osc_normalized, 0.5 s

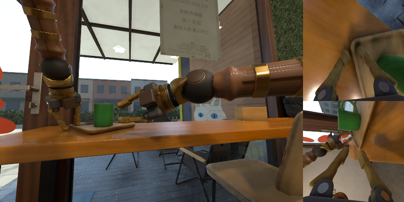R 369 279 71, -12 96 -26, -11 -27 -96, 27. L 327 533 24, 33 36 -88, 94 -5 33, 23. Camera 161 48 77, 84 54 8, 54 -84 -1

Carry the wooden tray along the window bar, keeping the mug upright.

[0.000, 0.000, 0.000, 0.000, 0.000, 0.000, 0.46, -0.122, -0.117, 0.373, 0.012, -0.003, 0.005, 0.53]
